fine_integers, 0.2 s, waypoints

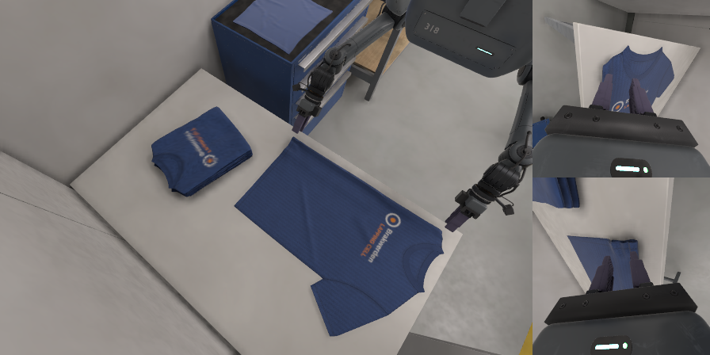R 290 -314 77, 63 0 -77, -77 0 -63, 32. L 287 319 77, 63 0 -78, 78 0 63, 32. Base. Camera 832 17 1029, -28 -29 -91, -63 78 -5
28988,-31422,7691,-18228,18274,-6485,3169,28684,31878,7667,18315,18269,6514,3187,0,0,0

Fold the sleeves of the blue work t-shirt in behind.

35784,-31103,11008,-19810,19817,-4463,6049,35751,31661,11006,19818,19787,4462,5968,-6,0,-1
